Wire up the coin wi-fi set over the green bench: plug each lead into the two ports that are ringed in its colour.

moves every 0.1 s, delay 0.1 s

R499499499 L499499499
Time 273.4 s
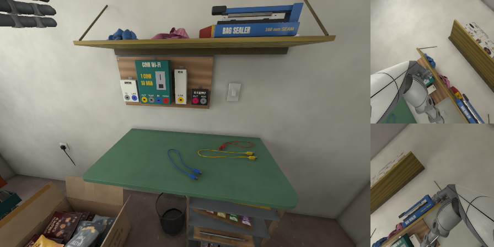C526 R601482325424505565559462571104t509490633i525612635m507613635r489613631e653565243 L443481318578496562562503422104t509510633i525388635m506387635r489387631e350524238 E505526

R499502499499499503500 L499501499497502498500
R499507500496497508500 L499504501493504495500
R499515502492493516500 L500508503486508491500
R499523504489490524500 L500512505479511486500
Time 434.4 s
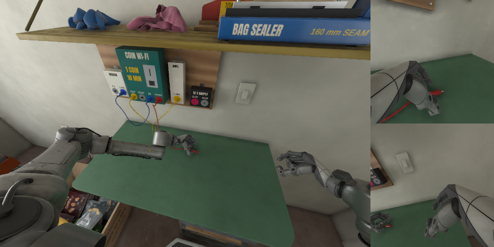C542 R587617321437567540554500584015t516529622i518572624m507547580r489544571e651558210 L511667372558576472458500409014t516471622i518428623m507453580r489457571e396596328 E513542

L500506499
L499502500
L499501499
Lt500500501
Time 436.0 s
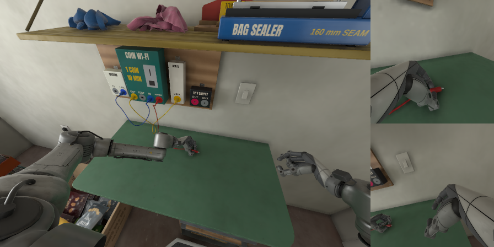C542 R587617321437567540554500584015t516529622i518572624m507547580r489544571e651558210 L512669372558577473458500409002t517463622i519437624m507453580r489457571e397599327 E513542

Lt502485495i503515492m500500497r500500497
Lt502478491i504522487
Lt503478491i504521487m500500496r500500497
Lt502478490m500500497r500500497
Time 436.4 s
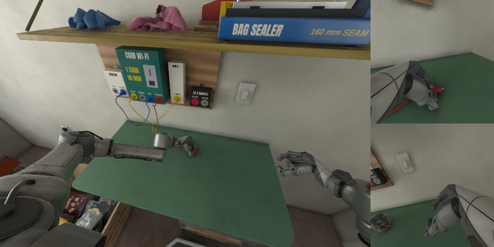C542 R587617321437567540554500584015t516529622i518572624m507547580r489544571e651558210 L512669372558577473458500409000t518461622i520439623m507453577r489456568e397600327 E513542

Lt502478491m500500497r500500497
Lt502478491m500500497r500500497
Lt502478491m500500497r500499497
Lt502478491m500500497r500499497
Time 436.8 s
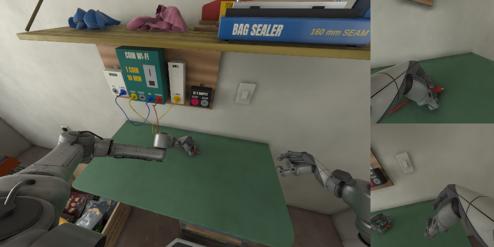C542 R587617321437567540554500584015t516529622i518572624m507547580r489544571e651558210 L512669372558577473458500409000t518461622i519439623m507453573r489456565e397600327 E513542

Lt502478491m500500497r500499497
Lt502478491m500500497
Lt502478491m500499497r500499498
L499498499t502479491
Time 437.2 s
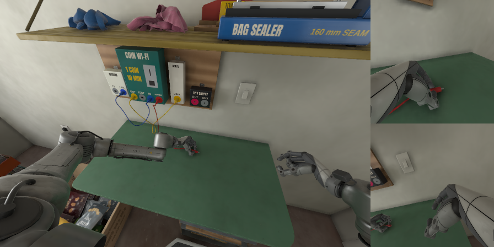C542 R587617321437567540554500584015t516529622i518572624m507547580r489544571e651558210 L512669372558577473458500409000t518461622i519439623m507453569r489455561e397600327 E513542

L499495499t502479491r500498499
L499491499t502482493i504517491
L499485499t501488495i502512494m500499499
L499483499t501490497i502509496
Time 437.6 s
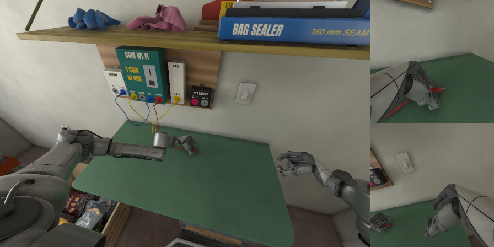C542 R587617321437567540554500584015t516529622i518572624m507547580r489544571e651558210 L512667372558577473458500409000t518461622i519439624m507452568r489453560e397598327 E513542

L499486499t501490497i502510495
L500491499t501490497
hold
L499498500
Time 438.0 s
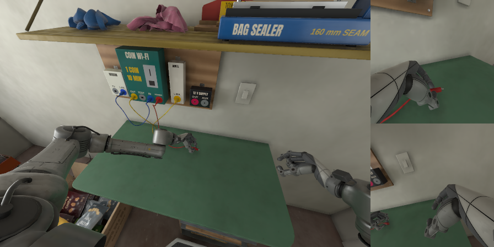C542 R587617321437567540554500584015t516529622i518572624m507547580r489544571e651558210 L512662372558577473458500409000t518461622i519439624m507451567r489453560e395595328 E513542

hold
hold
hold
L498495493503502499500
L497490486507505499500
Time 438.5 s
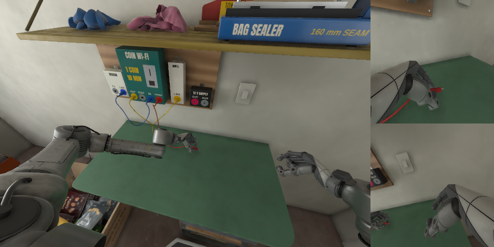C542 R587617321437567540554500584015t516529622i518572624m507547580r489544571e651558210 L512662372558577473457501410000t518461622i519439624m507451567r489453560e395594328 E513542

L496485477512509499500
L495480470516512499500
L494477466520514499500t501489496i502511494m500501501
L494475465521514499500t502486495i503513493
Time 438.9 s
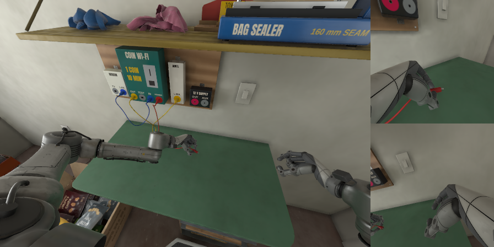C542 R587617321437567540554500584015t516529622i518572624m507547580r489544571e651558210 L510655362556581481445519418000t518461622i519439624m507451567r489453560e389596323 E513542

L493474467521514500500t501484493i503515491
L494474469522515500500t502482492i503517489e483493489
L495474472522515500500t502481491i503519488
L494476474522515500500t502479490i504521487
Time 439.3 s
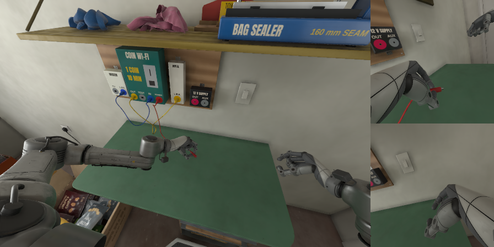C542 R587617321437567540554500584015t516529622i518572624m507547580r489544571e652558210 L507644350553585497430542441000t518461622i519439623m507452568r489453560e381596317 E513542

L494475477522514501500t502479490
L494475479522514501500t503479491
L495476482522513501500t502479490
L495477484522513502500t502479490
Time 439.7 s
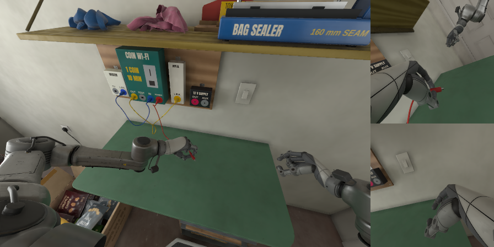C542 R587617321437567540554500584015t516529622i518572624m507547580r489544571e652558210 L505634341553584515421555473000t518461622i520439623m507452568r489453560e375592313 E513542

L495476487523513502500t502479490
L495476489523513502500t502479490
L496477491523512502500t502479491
L496478493523512503500t503479491
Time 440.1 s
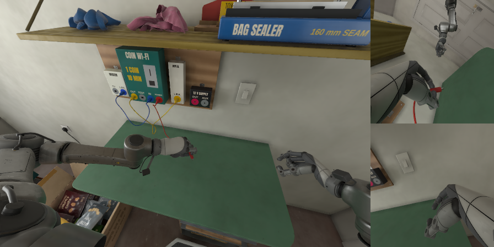C542 R587617321437567540554500584015t516529622i518572624m507547580r489544571e652558210 L503623337554577533417555507000t518461622i520439623m507452568r489453560e371586312 E513542

L496479496523511503500t503481492i503518489
L496479498523511504500t502484493i502516491
L496479500523511504500t502482492i503518490
L496479502523511504500t502484493i503516491
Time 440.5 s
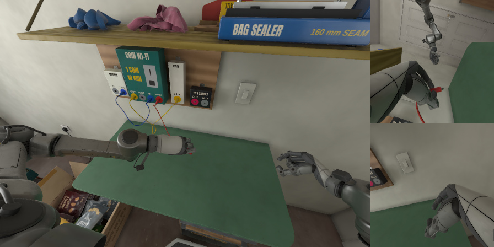C542 R587617321437567540554500584015t516529622i518572624m507547580r489544571e652558210 L502614337557565549418542539000t518461622i520439623m507452568r489453560e369579312 E513542

L497481504523511504500t503482492i503518489
L497483505521510504500t503479491i503520488
L498489503513506503500t503478490i504520487
L499495501505502501500t502483493i503516491
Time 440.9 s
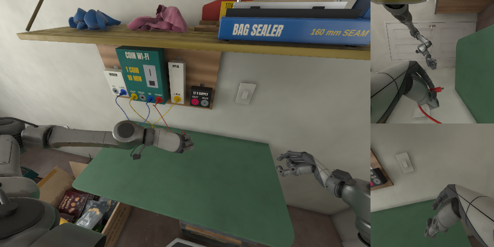C542 R587617321437567540554500584015t516529622i518572624m507547580r489544571e652558210 L501606339562551559424522561000t518461622i519439623m507452568r489453560e367572313 E513542

Lt502489496i502511495m500499499r499500499
Lt502490496i501510495
Lt502490497
L499499499501500501500r500500501
